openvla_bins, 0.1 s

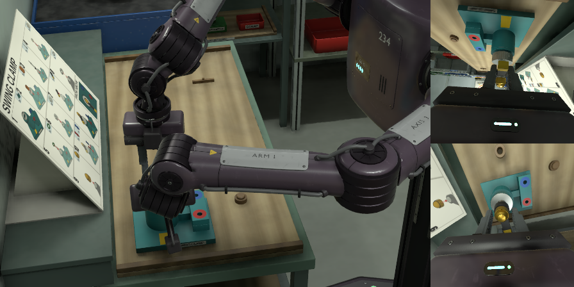R -112 48 1388, 3 81 58, 100 -2 -1, 39. L -103 99 1350, -10 8 99, -99 11 -11, 22. Base. Camera 1010, -3 -81 -58

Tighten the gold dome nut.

128 128 128 127 96 105 90 128 128 128 128 128 128 52 128 128 128
